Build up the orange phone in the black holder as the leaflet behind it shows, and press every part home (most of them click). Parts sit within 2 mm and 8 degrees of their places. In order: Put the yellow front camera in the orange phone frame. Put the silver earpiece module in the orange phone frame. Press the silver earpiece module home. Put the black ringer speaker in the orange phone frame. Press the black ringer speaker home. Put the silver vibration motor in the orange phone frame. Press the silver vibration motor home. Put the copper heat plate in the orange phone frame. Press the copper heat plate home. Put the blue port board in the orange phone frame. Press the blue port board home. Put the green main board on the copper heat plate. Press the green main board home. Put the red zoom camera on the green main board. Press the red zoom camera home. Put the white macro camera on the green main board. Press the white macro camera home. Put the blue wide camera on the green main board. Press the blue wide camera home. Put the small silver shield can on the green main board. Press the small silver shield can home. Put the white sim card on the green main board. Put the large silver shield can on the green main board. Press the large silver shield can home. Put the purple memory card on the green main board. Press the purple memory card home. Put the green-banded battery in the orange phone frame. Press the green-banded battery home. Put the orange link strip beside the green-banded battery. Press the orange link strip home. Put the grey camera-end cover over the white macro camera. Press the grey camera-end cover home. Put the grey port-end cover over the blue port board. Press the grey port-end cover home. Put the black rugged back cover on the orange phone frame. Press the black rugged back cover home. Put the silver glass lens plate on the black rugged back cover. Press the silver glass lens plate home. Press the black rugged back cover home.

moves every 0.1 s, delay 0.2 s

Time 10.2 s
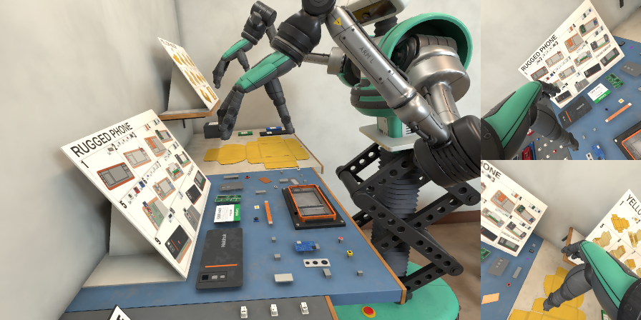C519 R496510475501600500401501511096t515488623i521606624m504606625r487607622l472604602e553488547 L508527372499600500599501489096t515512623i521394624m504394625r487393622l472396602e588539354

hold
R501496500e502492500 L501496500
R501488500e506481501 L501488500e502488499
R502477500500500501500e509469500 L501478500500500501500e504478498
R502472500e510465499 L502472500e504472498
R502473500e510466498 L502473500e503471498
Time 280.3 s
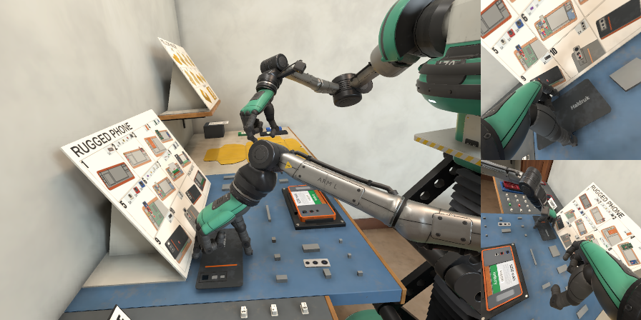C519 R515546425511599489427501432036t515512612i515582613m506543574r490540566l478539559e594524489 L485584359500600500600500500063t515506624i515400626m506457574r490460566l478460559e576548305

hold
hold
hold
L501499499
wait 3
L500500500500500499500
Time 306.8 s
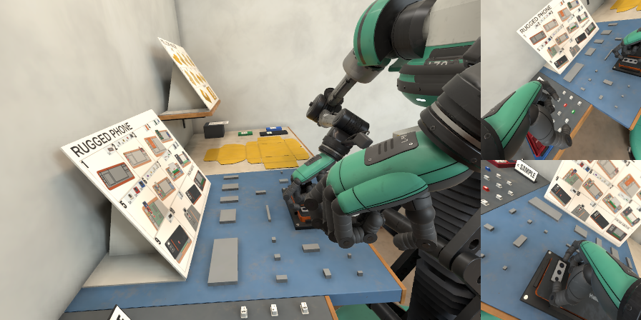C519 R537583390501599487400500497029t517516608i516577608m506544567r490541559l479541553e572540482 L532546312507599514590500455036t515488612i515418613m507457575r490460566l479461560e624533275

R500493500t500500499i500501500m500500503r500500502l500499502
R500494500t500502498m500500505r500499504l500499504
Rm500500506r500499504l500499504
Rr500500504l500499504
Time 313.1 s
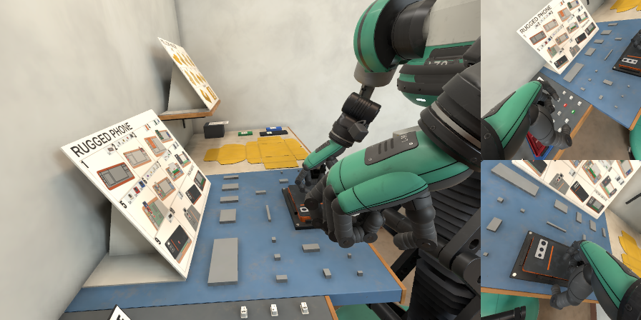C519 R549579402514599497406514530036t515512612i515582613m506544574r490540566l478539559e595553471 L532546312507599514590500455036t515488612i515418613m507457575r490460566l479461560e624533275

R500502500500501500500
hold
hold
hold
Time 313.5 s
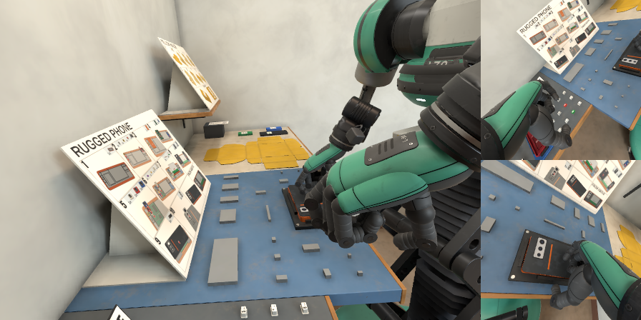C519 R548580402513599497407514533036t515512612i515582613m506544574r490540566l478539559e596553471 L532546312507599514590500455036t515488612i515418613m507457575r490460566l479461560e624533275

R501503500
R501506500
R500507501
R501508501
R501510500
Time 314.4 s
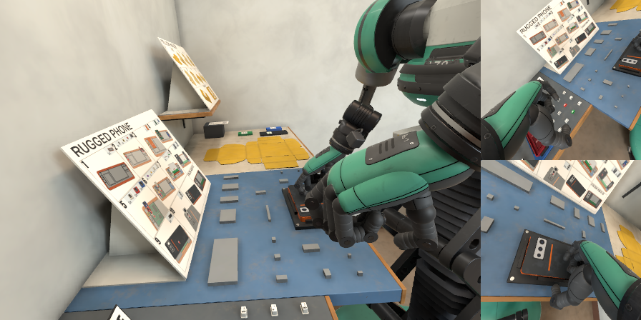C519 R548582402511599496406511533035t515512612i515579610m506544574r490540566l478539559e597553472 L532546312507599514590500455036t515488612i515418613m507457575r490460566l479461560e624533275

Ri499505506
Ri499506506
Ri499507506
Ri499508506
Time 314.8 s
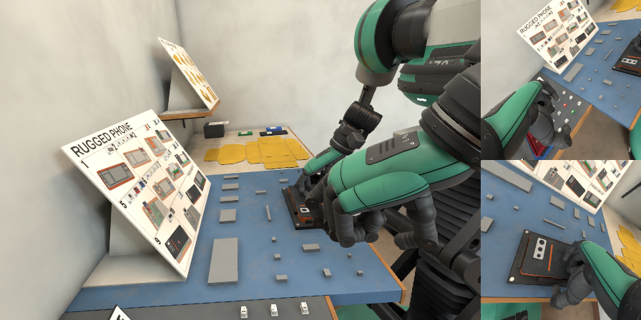C519 R548582402510599497406511534034t515512612i515579610m506544574r490540566l478539559e597553472 L532546312507599514590500455036t515488612i515418613m507457575r490460566l479461560e624533275

Ri499508507
R503510500i499509507
R503504500
R502498500i500509505
R501497500i499509504
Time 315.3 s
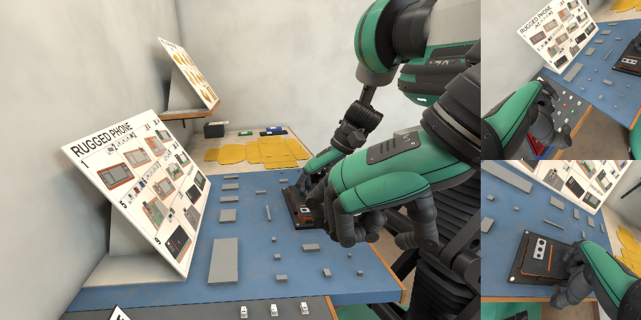C519 R548581402510599497406511533035t515512612i515580613m506544574r490540566l478539559e597553472 L532546312507599514590501455036t515488612i515418613m507457575r490460566l479461560e624533275

R500496500
R500495500i499506500
R500492500
R500489500i500495497
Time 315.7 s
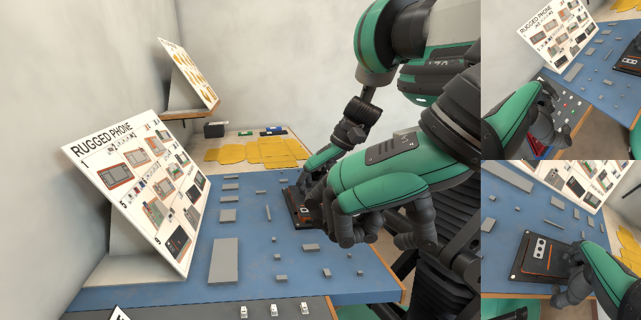C519 R549579402513599497407513533039t515512612i514588617m506544574r490540566l478539559e596553470 L532546312507599514590500455036t515488612i515418613m507457575r490460566l479461560e624533275

R500488500i501494497
R500492500i501494497
R500496500
hold
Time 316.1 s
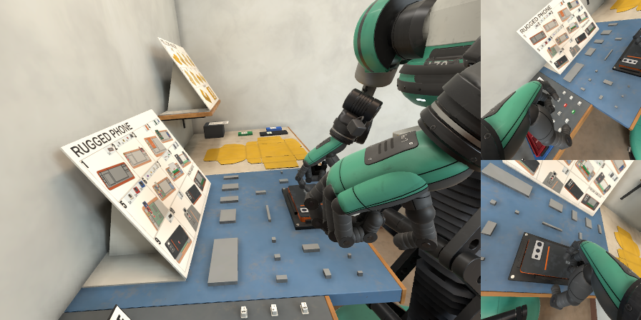C519 R549575402513599497407514533036t515512612i515583613m506544574r490540566l478539559e595554469 L532546312507599514590500455036t515488612i515418613m507457575r490460566l479461560e624533275

hold
R494495498500495501500t500497504i500503505
R487491494499490501500t500493510i499508511
R477492490499485502500t501493510i500507510
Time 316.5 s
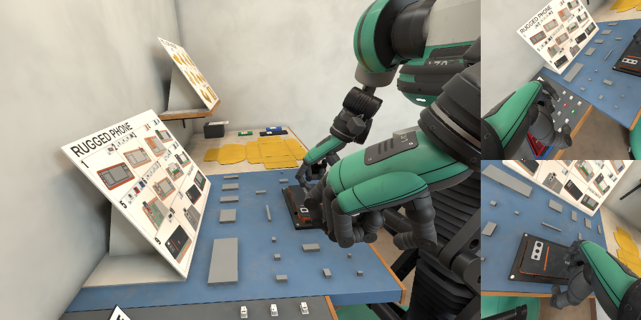C519 R548575401513599497406513531037t515511613i515583614m506544574r490540566l478539559e594554469 L532546312507599514590500455036t515488612i515418613m507457575r490460566l479461560e624533275

R470496487498482502500t500496507
R466498486498481502500e476494504
R466499486498480502500t500500501
R465500486497480502500
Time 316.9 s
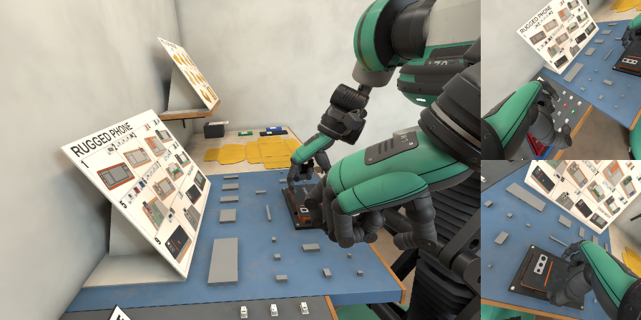C519 R537572396512599498401512508047t515504623i515590624m506544574r490540566l478539559e586553469 L532546312507599514590500455036t515488612i515418613m507457575r490460566l479461560e624533275

R465501486497480502500
R465499487497480502500
R465497488497480502500
R466492495496480502500
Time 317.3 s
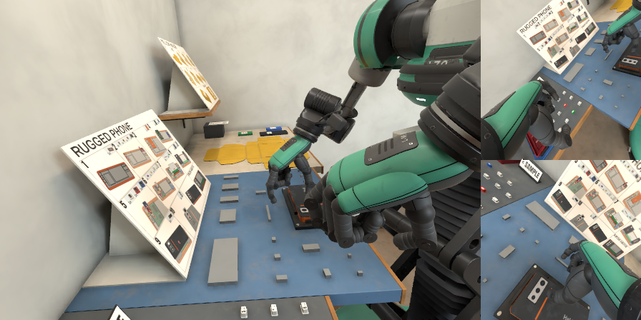C519 R523572390511599498403510480047t515504623i515590624m506544574r490540566l478539559e577550468 L532546312507599514590500455036t515488612i515418613m507457575r490460566l479461560e624533275

R470486504496481501500
R478479515496481501500
R486475522496480501500
R492473526496480501500
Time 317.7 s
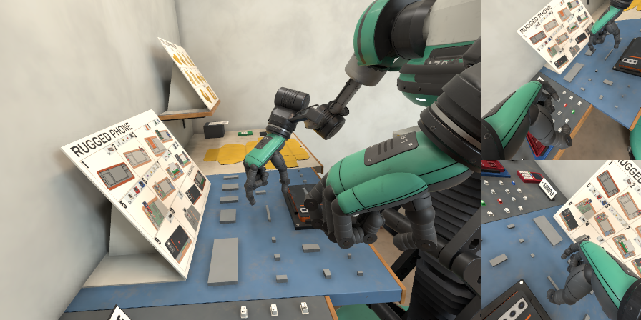C519 R511567390511599496412508453047t515504623i515590624m506544574r490540566l478539559e570545472 L532546312507599514590500455036t515488612i515418613m507457575r490460566l479461560e624533275

R494473527496481500500
R495473527497481500500
R494474527497481500500
R495474525497481499500
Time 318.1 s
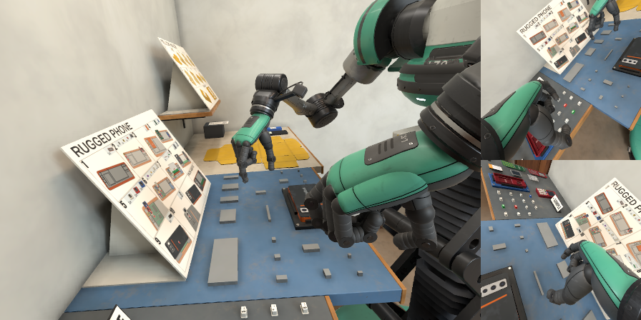C519 R508556401511599494428504431047t515504623i515590624m506544574r490540566l478539559e568537482 L532546312507599514590500455036t515488612i515418613m507457575r490460566l479461560e624533275

R496477523497483499500
R497485514498489499500
R499494506
hold
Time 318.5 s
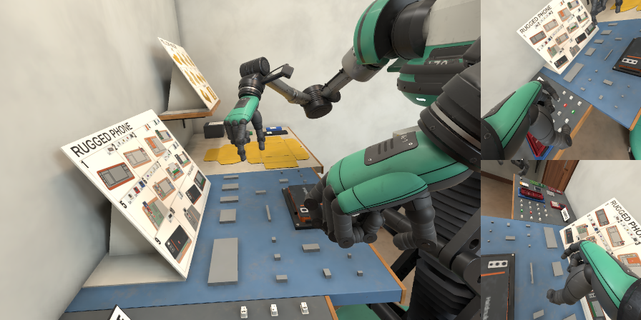C519 R506547409513599493446501416047t515504623i515590624m506544574r490540566l478539559e567531487 L532546312507599514590500455036t515488612i515418613m507457575r490460566l479461560e624533275

hold
hold
hold
hold
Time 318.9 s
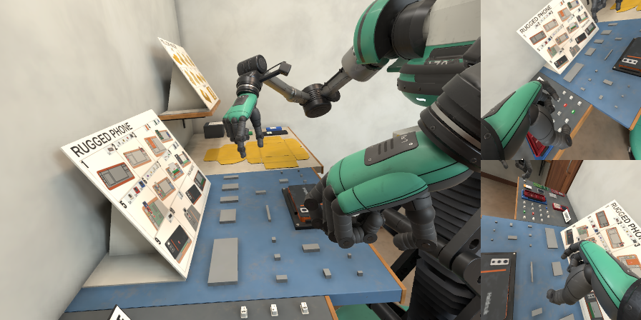C519 R506547410514599493446502416047t515504623i515590624m506544574r490540566l478539559e566531487 L532546312507599514590500455036t515488612i515418613m507457575r490460566l479461560e624533275

hold
hold
hold
hold
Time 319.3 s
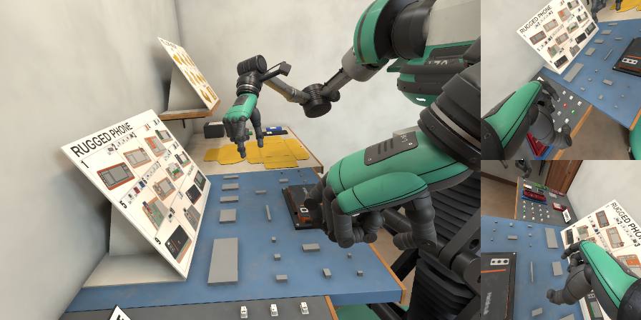C519 R506547410514599493446502416047t515504623i515590624m506544574r490540566l478539559e566531487 L532546312507599514590500455036t515488612i515418613m507457575r490460566l479461560e624533275

done
